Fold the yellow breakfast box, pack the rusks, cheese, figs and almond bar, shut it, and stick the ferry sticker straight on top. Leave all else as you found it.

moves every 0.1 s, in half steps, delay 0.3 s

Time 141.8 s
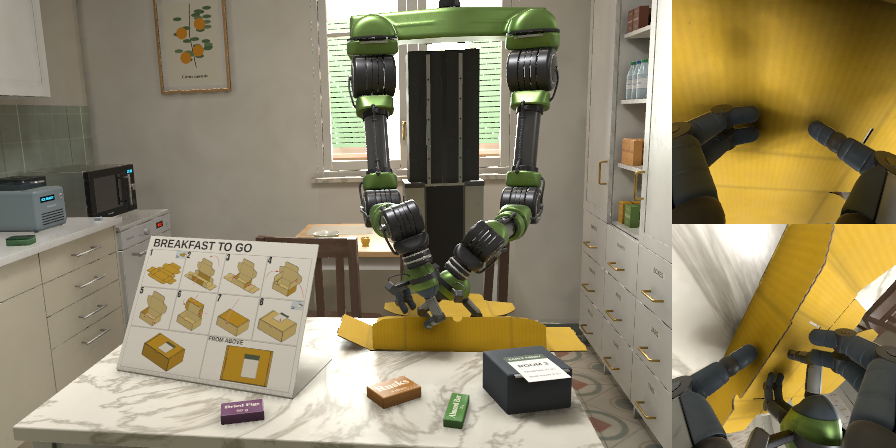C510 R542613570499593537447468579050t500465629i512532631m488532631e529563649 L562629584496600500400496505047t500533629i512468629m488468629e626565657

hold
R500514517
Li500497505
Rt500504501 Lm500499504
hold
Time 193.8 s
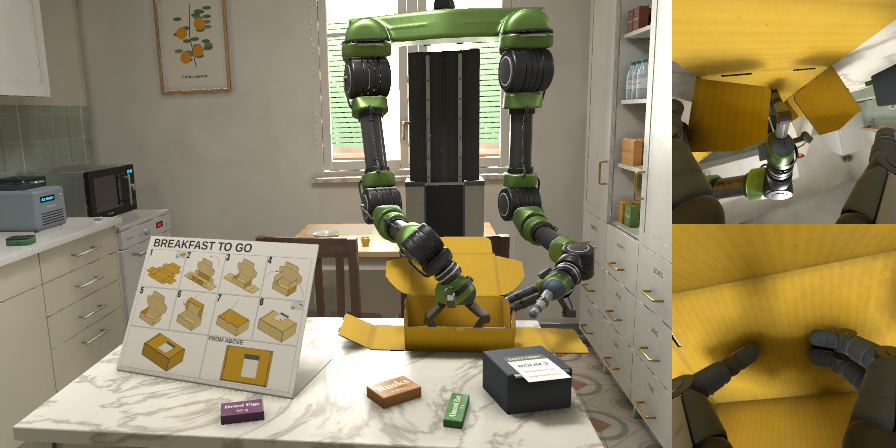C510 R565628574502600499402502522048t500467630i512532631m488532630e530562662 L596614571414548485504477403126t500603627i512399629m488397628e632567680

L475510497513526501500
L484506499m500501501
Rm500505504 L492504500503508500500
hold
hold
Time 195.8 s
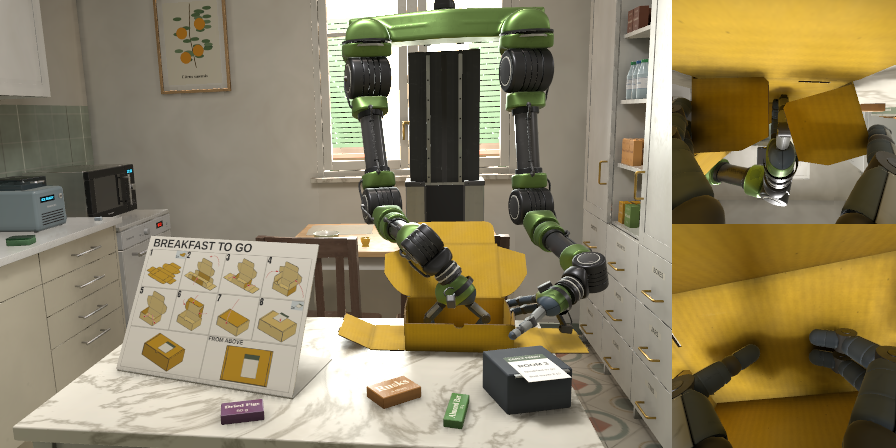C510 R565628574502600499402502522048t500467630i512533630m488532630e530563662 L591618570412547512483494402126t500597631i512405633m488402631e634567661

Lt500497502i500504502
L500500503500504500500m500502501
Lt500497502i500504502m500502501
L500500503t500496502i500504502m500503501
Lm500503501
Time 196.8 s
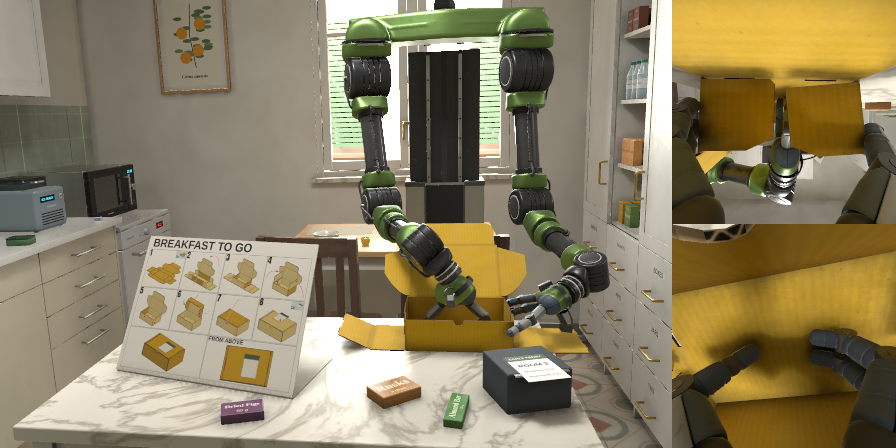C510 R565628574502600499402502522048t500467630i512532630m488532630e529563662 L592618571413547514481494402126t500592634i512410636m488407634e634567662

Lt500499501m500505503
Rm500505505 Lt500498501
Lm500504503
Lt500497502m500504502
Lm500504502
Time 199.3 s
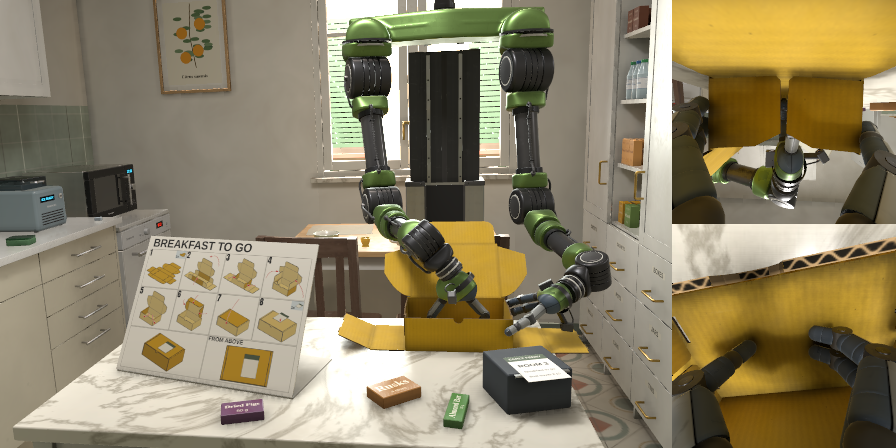C510 R566625574502600498403503522060t500457643i512534642m488534642e530562662 L592617572413547516479494402126t500588636i512417641m488416640e634567661

R477492508500498489500t500501498i500528500m500532498 Lt500496503m500502502
R476466510497500480500t500502498i500525498m500523496 Lt500493504i500501500m500505503
R474424508494500472500i500521496m500499498 Lm500504502
R467388507492500466500i500501497m500489499 Lt500497502i500498499m500504502
R439390510490500462500i500491499m500487500 Lt500499501
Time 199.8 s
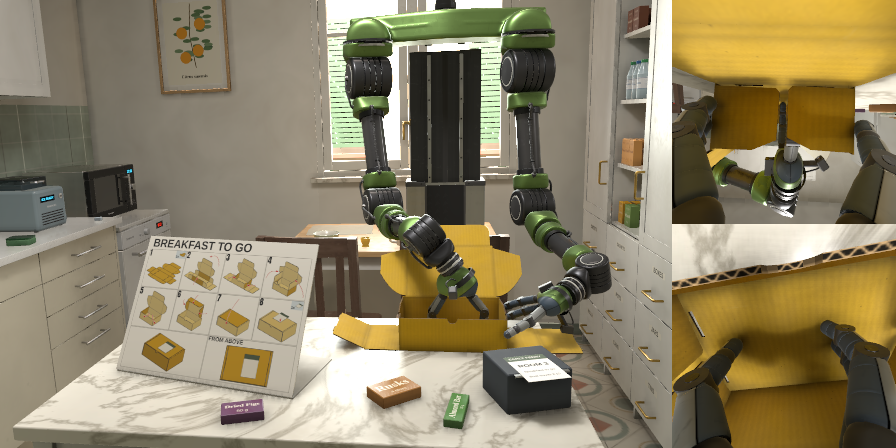C510 R565623574502600500402502522099t500444646i512555650m488565648e530563662 L592619571413547517478495402126t500585639i512422644m488415639e634567661

R404412514492500458500i500489500m500492500 Lt500499501i500499500
R374438515490500456500i500493500 Lt500497501i500502501m500502501
R357458515492500455500 Lt500496502i500503502m500503502
R349468512490504456500 Lt500495502i500504502m500504502
R347474508489508458500 Lt500490505i500510505m500510505
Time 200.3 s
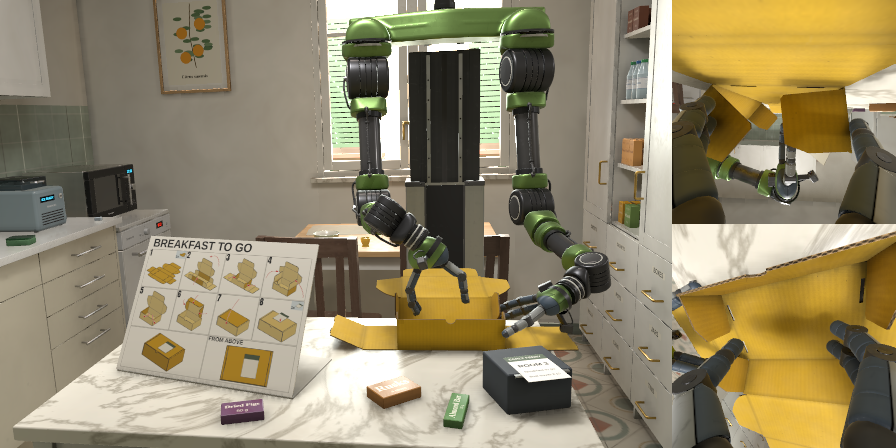C510 R554605575527596494406528521094t500445646i512557647m488555647e524565668 L592618572413547516479494402126t500582641i512421643m488419641e634567662

R349478503487516459500 Lt500487506i500512505m500512506
R350484499487522459500 Lt500486506i500513504m500513506
R356504499487526459500 Lt500486504i500513502m500513504
R366524501486528460500 Lt500489502m500510502
R391544506487524465500 Lt500491501i500506500m500508501
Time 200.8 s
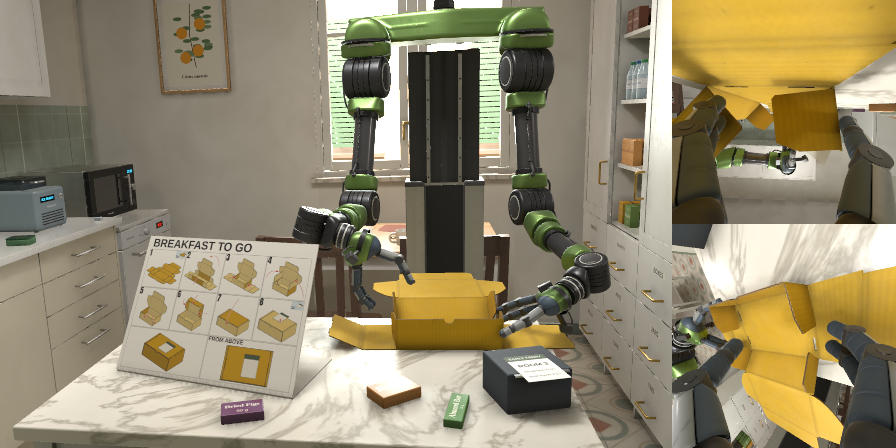C510 R524598576555582484421557523093t500445646i512555647m488554647e515564669 L591618572413547516479495402122t500570647i512432648m488429647e634567662

R421550508489520472500 Lt500492500i500505500m500506500
R456538507492512483500 Lt500492500i500506500m500506500
Lt500492500i500507500m500507500
Lt500492499i500508500m500507500
Lt500491498i500508499m500508499
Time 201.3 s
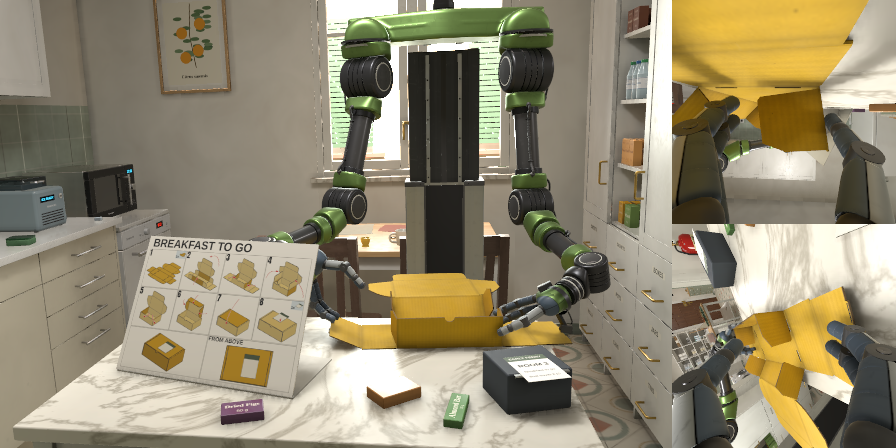C510 R500604576570563467443577528093t500445646i512555647m488554647e504562666 L591618572413547516479495402094t500555649i512444649m488443650e634567662

R500500503500500500500 Lt500490498i500509499m500509499
Lt500488497i500511498m500511498
Lt500485496i500515497m500515497
Lt500480494i500518496m500521496
Lt500478494i500516497m500526495
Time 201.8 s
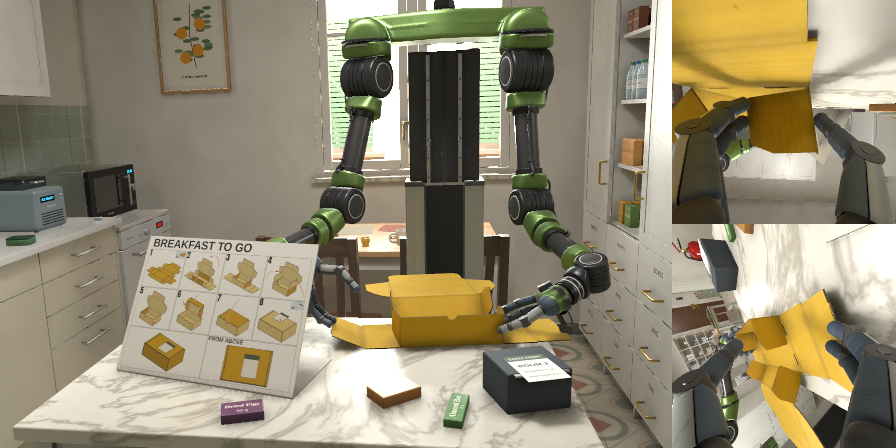C510 R499605577570562465445579528093t500445646i512555647m488554647e503562666 L591618572413547516479495402070t500542648i512456648m488453649e634567662

Lt500477494m500531495
Li500511498m500533495
Lt500483495i500517496m500519496
Lt500485496i500517496m500513498
Lt500491498i500511498m500508499
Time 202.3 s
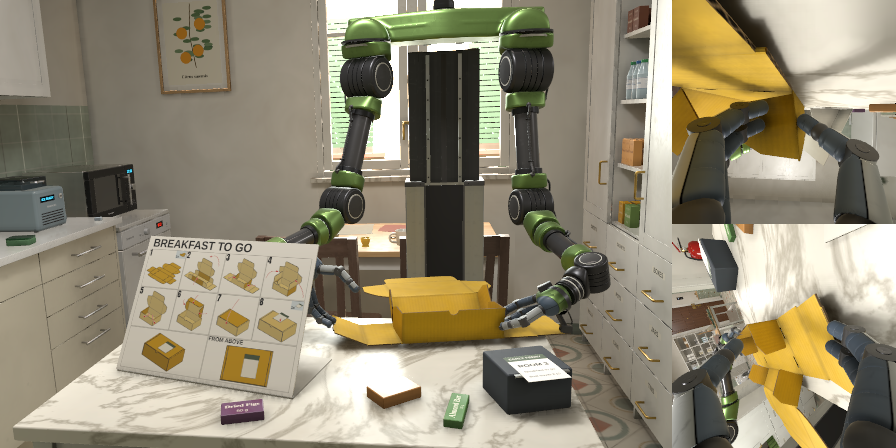C510 R499605577571561465445579528093t500445646i512555647m488554647e502561666 L591618572413547516479495402027t500520641i512476644m488476644e634567662

Lt500494500i500507500m500508499
Lt500493499i500508499m500509498
R504496501496498504500t500507500i500494500m500494500 Lt500496499i500505499m500505499
R511492500484496515500t500512497i500489499m500488498 Lt500499499i500500499m500499500
R521488499469492531500t500512496i500489498m500488497 Lt500502499i500497499m500496500
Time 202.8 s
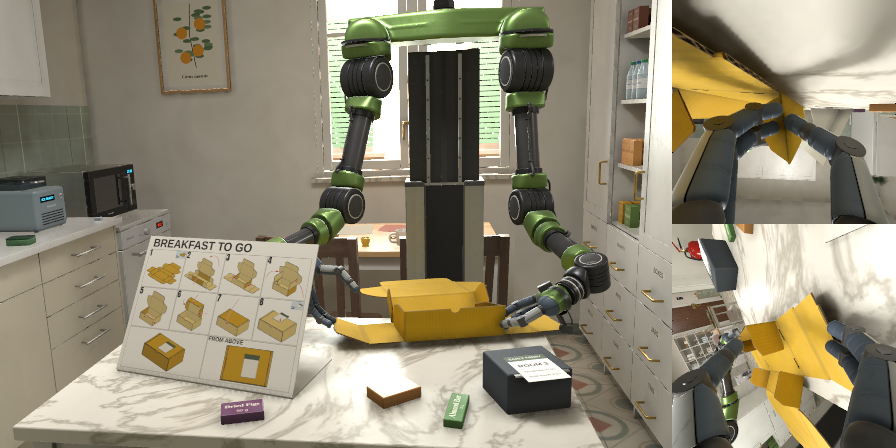C510 R499605577571561465445579528093t500445646i512555647m488554647e502561666 L591618572413547516479495402002t500509640i512490643m488489643e634567662

R534482497449486553500t500513489i500488492m500488490 Lt500503499i500496499m500495500
R545476497433480569500t500513486i500486484m500487485 Lt500504499i500495500m500495500
R551474497420474579500t500512489i500488487m500489488 Lt500508501i500491501m500492501
R552474496415470582500t500501498i500497497m500499499 L504496501t500520504i500481503m500482502
R551476495413464580500t500506497i500497500m500496499 L513492499t500529506i500473504m500474503
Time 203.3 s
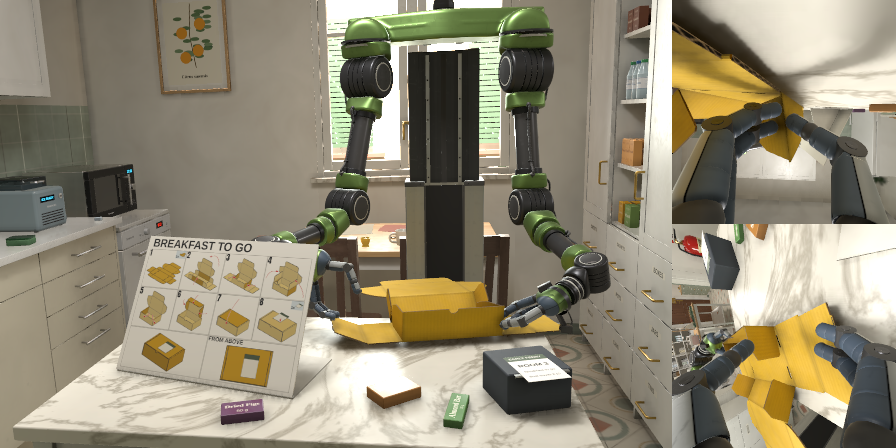C510 R502604576560567456429570510061t500461638i512539642m488538640e506563669 L591618572413547516479495402007t500511639i512488642m488486643e634567662

R550480496412458579500t500502498i500497498m500497498 L523488497t500533504i500468503m500469502
R548484495413452577500i500498496m500497496 L530484496t500530502i500468501m500469501
R548488495415448576500i500499497m500499498 L531482497t500530500i500471500m500470500
R545490495416442574500i500499499m500499499 L531482497t500524501i500479501m500477500
R544492493418438573500m500499500 L530478499500500503500m500486500
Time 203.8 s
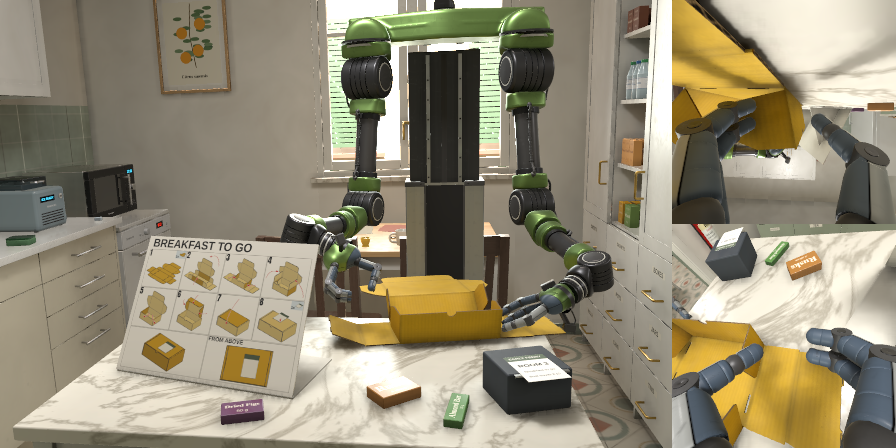C510 R512599574536559427408511464041t500471630i512529632m488529632e518567682 L594617571413547516479494402071t500544645i512457647m488456647e634567661

R542496492419434572500 L531472503501502510500t500509500i500491500m500493500
R541496490420432570500 L532462510503502520500i500495499m500497500
R540498492423428570500 L540452517504504530500
R540498492426426570500 L545444523503504537500
R540498492429422570500 L551442526504504541500
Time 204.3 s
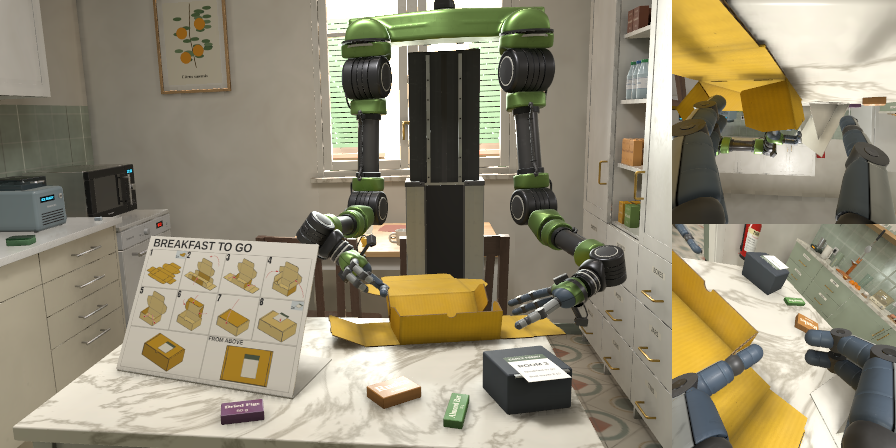C510 R521597571545532417442440445041t500470629i512528630m488528630e521567687 L600613571412544517479494402126t500574646i512428647m488427647e635567661

R540496489432420570500 L552446527504504544500
R540496489435418570500 L549456524504504541500
R538496487437418570500 L539466520503504534500
R541496487439416572500 L524478513501502521500
R541496487442414572500 L511488509
